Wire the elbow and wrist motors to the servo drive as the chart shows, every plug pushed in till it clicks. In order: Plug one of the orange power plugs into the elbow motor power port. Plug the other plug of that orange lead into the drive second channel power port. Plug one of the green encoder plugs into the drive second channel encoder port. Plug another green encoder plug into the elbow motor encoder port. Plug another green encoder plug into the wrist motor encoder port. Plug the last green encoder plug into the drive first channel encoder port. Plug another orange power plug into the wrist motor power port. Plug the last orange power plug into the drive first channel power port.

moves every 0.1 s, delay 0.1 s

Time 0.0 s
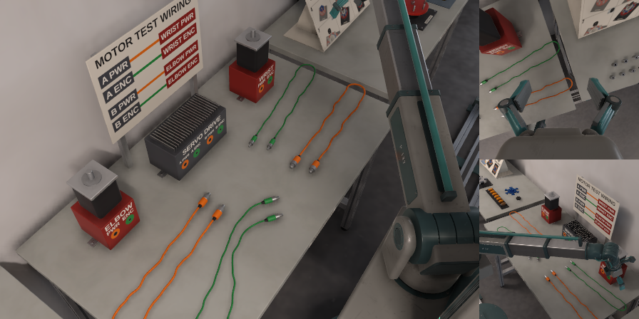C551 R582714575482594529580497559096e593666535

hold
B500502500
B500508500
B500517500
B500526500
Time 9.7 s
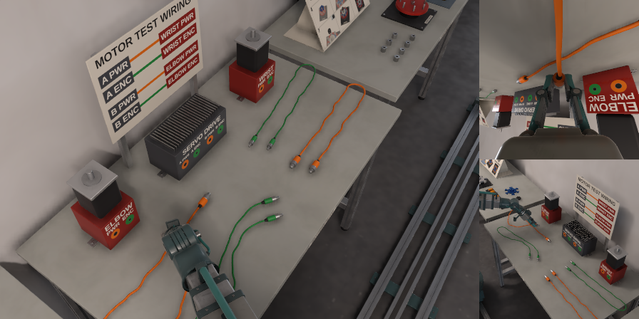C551 R448776404475580555409500459019e474726351

R454500469500460500500
R457502482500470501500
R463504495500480501500
R472505504
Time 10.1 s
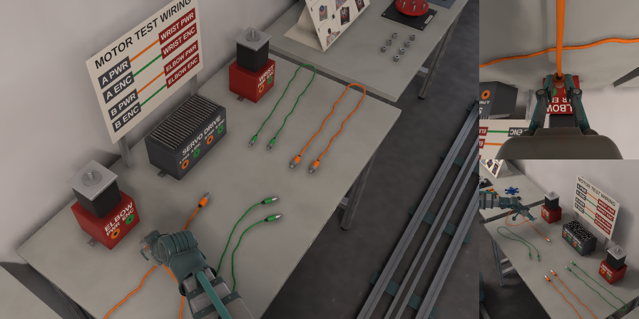C551 R434776394454580540435501424019e472726350

R480503507
R488502507
R493500505
R496500503
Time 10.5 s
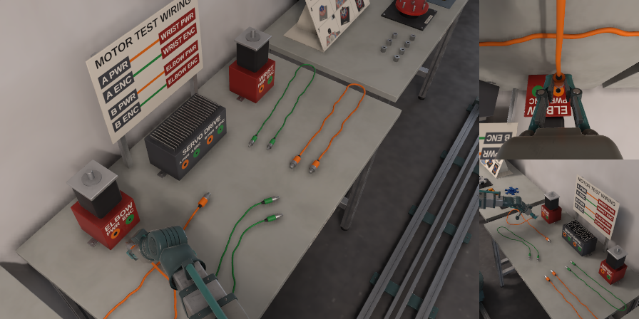C551 R426777396451579536442500419019e466727354

hold
hold
hold
R498500503
R495499505
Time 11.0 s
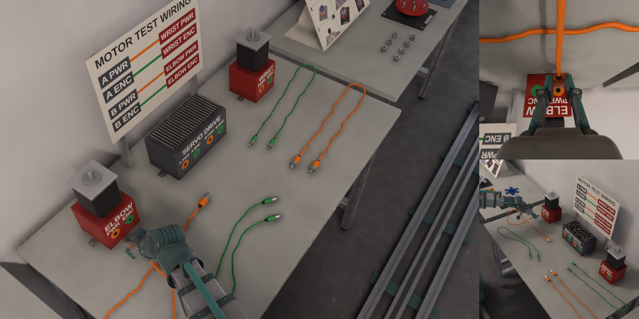C551 R425777396451579536442500419019e466727355

R493498507
R492498508499499500500
R491498509
R490498509
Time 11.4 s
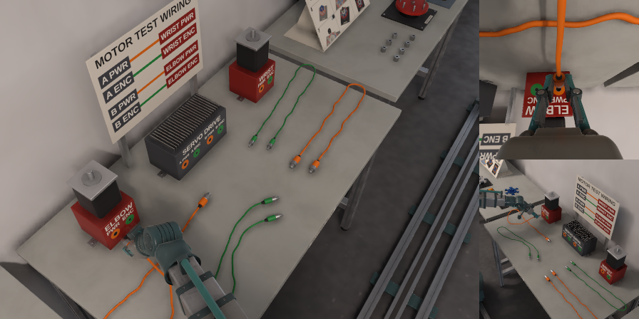C551 R423776398451579535442500419019e464727357

R489498509
R489498509
R490499509
R490499508
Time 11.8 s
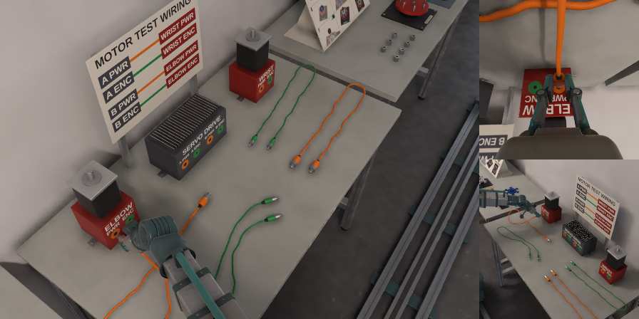C551 R420776401450580534442499418019e461726361

R490500507
R490500507
R489500508
R488500508
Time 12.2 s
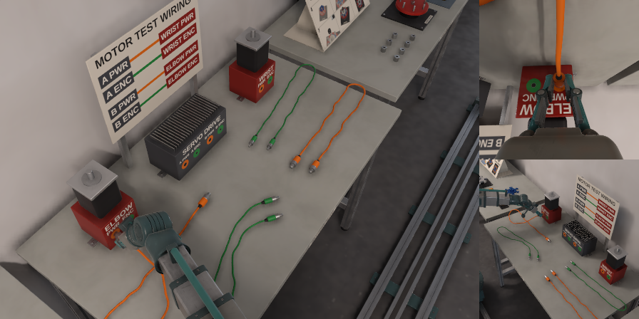C551 R417776403451580534442500418019e458726363

R488500509
R487500510501500501500
hold
R490500507
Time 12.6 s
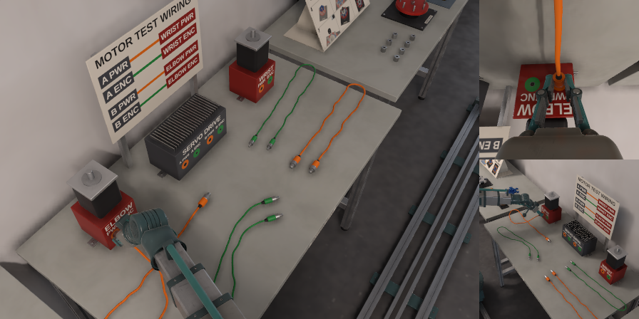C551 R416776405452581534442500418019e456726365

hold
hold
R496500503
R501500499
R502500498
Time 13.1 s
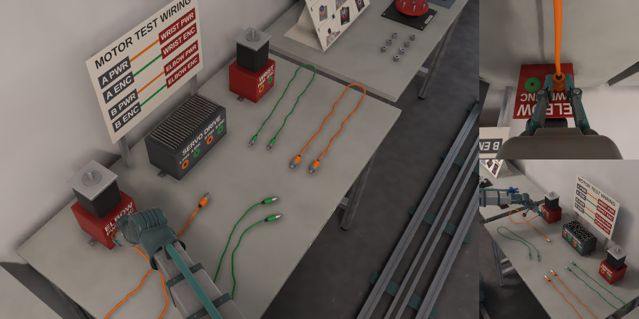C551 R415776405453581534442500419019e455726365

R502500498
hold
hold
R501500499500500500518
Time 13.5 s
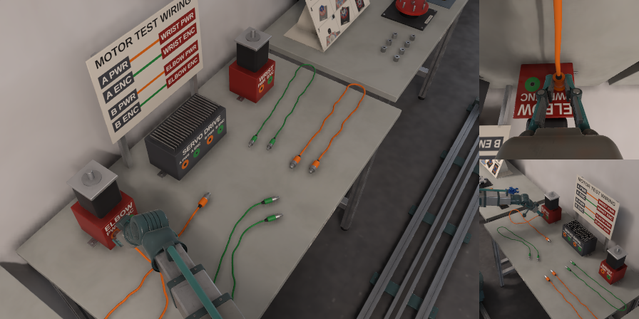C551 R416776405451580535442500419019e457726364

R500500499
hold
R499500501
hold
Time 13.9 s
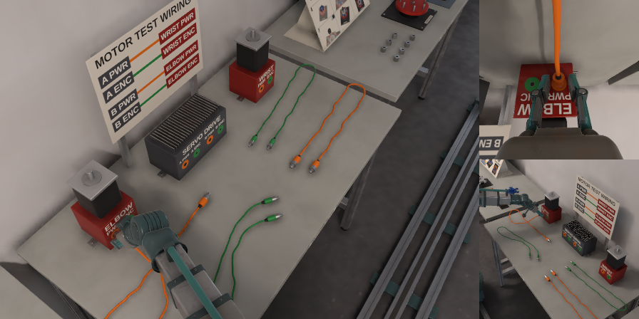C551 R416776404451580535442500419037e457726364

hold
R500500500
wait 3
R504490497
R509480496500501500500
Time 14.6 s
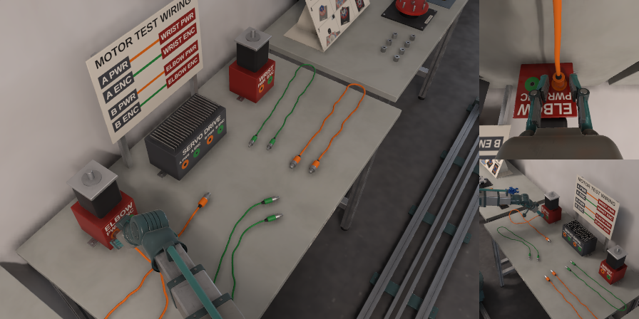C551 R416776404451580535442500419037e457726364

R521473502500510500500
R531474510500521501506
R538481520501532501500
R541489526501538501500
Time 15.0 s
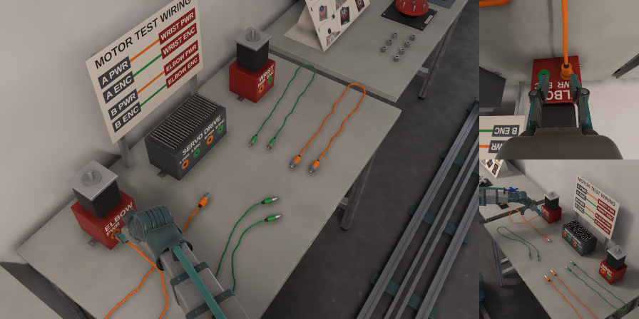C551 R423768406456580541431500427040e460720362

R542494530501540500500
R543498532501541500500
R543501532502542500500
R543505532502543500500
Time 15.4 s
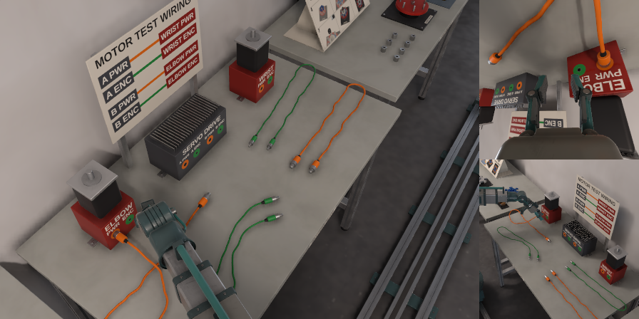C551 R436766415478580556407500464043e462718361

R543508531502543500500
R543510531502542500500
R543512530502541499500
R540513528501539499500
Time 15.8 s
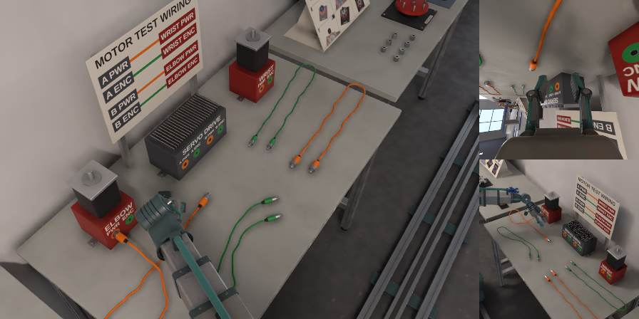C551 R451769425506579562401499510043e460720367

R533512524501533499500
R526510518501526499500
R518507512501518499500
R512504508500512499500
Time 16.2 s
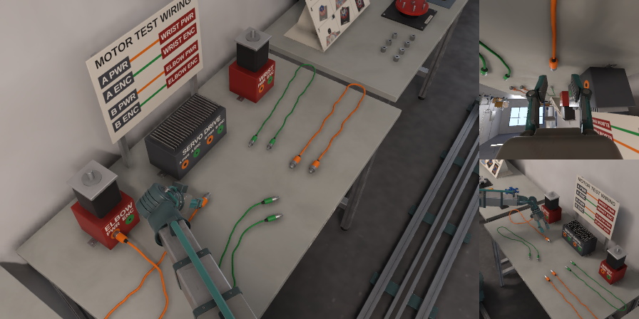C551 R461772432528578556410500544043e457724378

R508503505500507500500
R505502504500505500500
hold
hold
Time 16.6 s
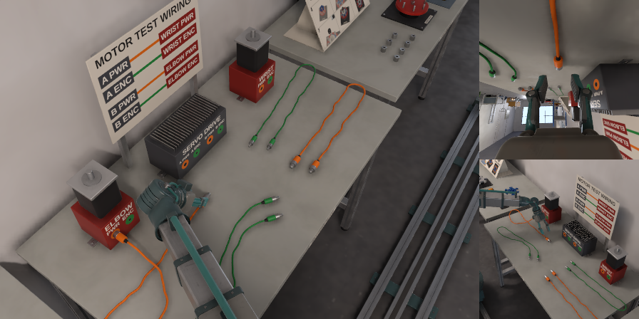C551 R464773434533578554415500552043e457725382

R500500500
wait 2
R504509507500500500494
R509519513
R510529516
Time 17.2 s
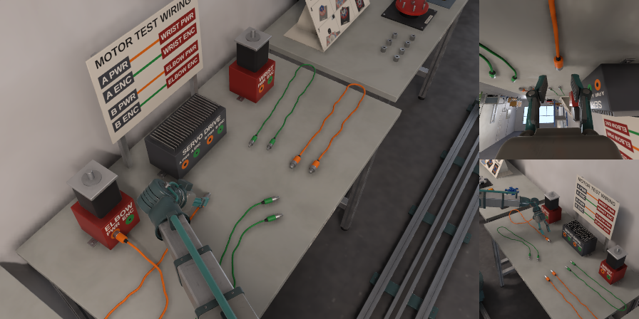C551 R465775435533578553415500553042e457726382

R509532514500499500500
R506527509
R504518505
hold
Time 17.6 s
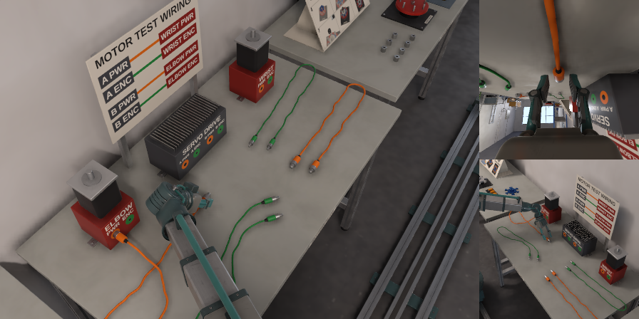C551 R467784440533578554415500552037e459734387

hold
R500501500
R500501500500500500463
hold
hold
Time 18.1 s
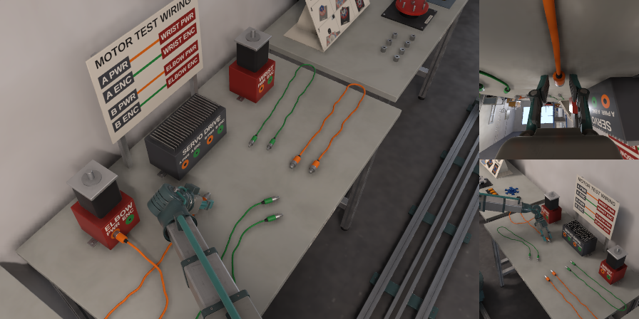C551 R468785440533578554415500552037e460736387

hold
hold
hold
hold
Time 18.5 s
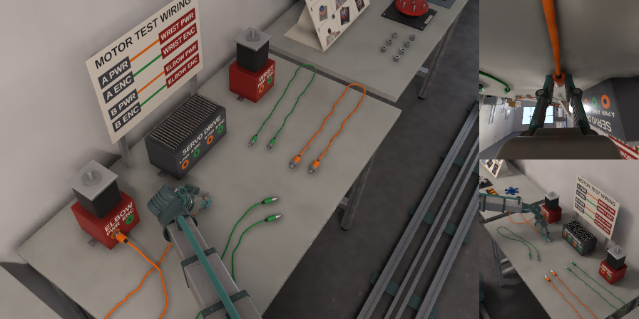C551 R468786440533578554415500552019e460736387

hold
R501488502500498500500
R503478505500495500500
R510473514500485500500
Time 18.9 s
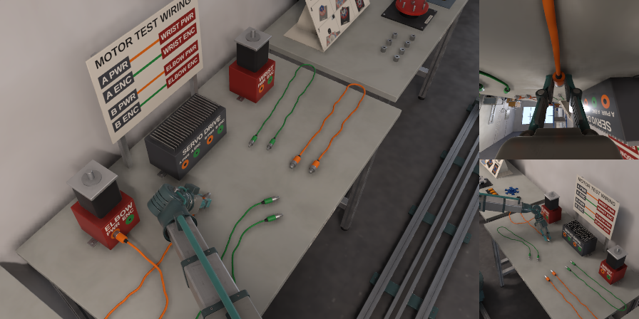C551 R468785440533578554415500552019e460736387

R517476524500474500500
R523483532500465500500
R526490536500460500500
R527495536500458500500
